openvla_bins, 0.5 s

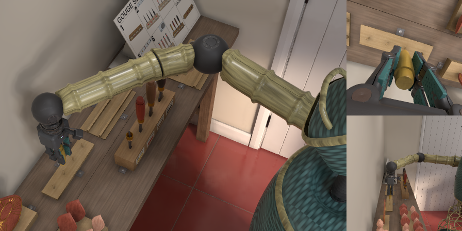R -345 115 1574, -3 58 82, -43 73 -53, 24. Base. Camera 1497, 3 -58 -81

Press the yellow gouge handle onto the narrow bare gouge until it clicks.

198 79 105 128 128 128 0 128 128 128
